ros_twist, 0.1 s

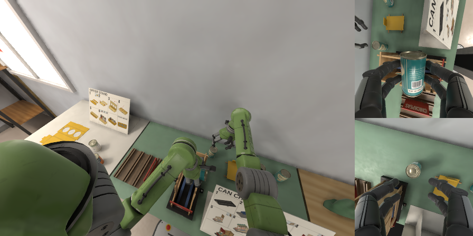R 605 -58 180, -6 15 -99, 26 -95 -16, 62, tips 19 -39 147, 18 39 146, -18 39 147, -18 -39 146. L 345 27 273, 20 -24 -95, -98 -10 -18, 47, tips 19 30 146, 18 -34 146, -18 -33 146, -18 30 146. Base. Camera 108 30 874, 64 26 -73, 37 -93 0

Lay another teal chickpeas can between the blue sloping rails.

right_twist: {linear: {x: 0.030, y: 0.065, z: -0.120}, angular: {x: -0.29, y: -0.04, z: 0.02}}
right_gripper: {position: 0.062}
right_thumb: {thumb_x: 0.000, thumb_y: 0.000, thumb_z: 0.000}
right_index: {index_x: 0.000, index_y: 0.000, index_z: 0.000}
right_middle: {middle_x: 0.000, middle_y: 0.000, middle_z: 0.000}
right_ring: {ring_x: 0.000, ring_y: 0.000, ring_z: 0.000}
left_twist: {linear: {x: -0.083, y: 0.072, z: -0.057}, angular: {x: 0.28, y: 0.00, z: -0.15}}
left_gripper: {position: 0.032}
left_thumb: {thumb_x: 0.000, thumb_y: 0.000, thumb_z: 0.000}
left_index: {index_x: 0.000, index_y: 0.000, index_z: 0.000}
left_middle: {middle_x: 0.000, middle_y: 0.000, middle_z: 0.000}
left_ring: {ring_x: 0.000, ring_y: 0.000, ring_z: 0.000}
cmd_vel: {linear: {x: 0.000, y: 0.000}, angular: {z: 0.00}}
